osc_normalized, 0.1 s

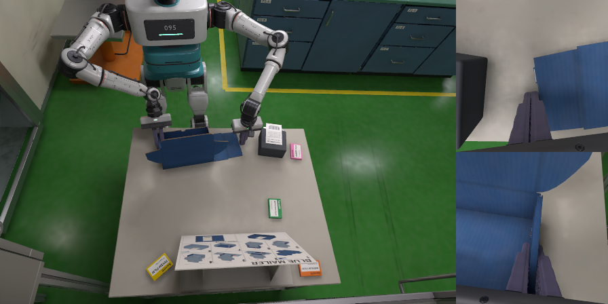R 533 -103 821, 68 2 -73, 4 -100 1, 9. L 525 280 813, -1 0 -100, 3 -100 0, 0. Base. Camera 1166 -17 1885, -48 17 -86, 19 98 9

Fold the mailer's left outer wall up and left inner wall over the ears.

[-0.001, 0.002, -0.013, 0.000, 0.000, 0.000, 0.86, 0.001, -0.013, 0.001, 0.000, 0.000, 0.000, 0.92, 0.000, 0.000, 0.000]
